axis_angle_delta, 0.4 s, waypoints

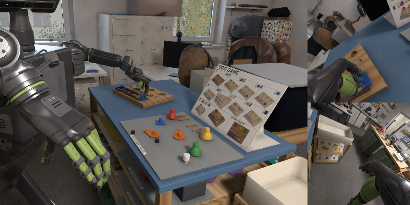R 375 -317 258, 0 0 -100, 100 0 0, 96, tips 15 -12 123, 21 106 124, 4 106 125, -13 107 122, -28 104 102. L 215 636 54, 0 0 -100, -56 -83 0, 8, tips 15 -34 124, 24 -59 125, 6 -56 125, -10 -43 57, -22 -41 52. Base. Camera 594 -638 526, -22 91 -36, 97 25 4

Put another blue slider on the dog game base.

right position: 0.0 0.0 0.0
left position: -6.0 4.1 -0.1; rotation: 0.64 -0.69 -0.34 0.1; gripper: 0.0; thumb: 0.1 -0.7 -0.2; index: -0.1 0.5 -0.2; middle: 0.0 0.2 -0.1; ring: 0.0 0.0 0.0; little: 0.0 0.0 0.0
base: 0.0 0.0 0.0
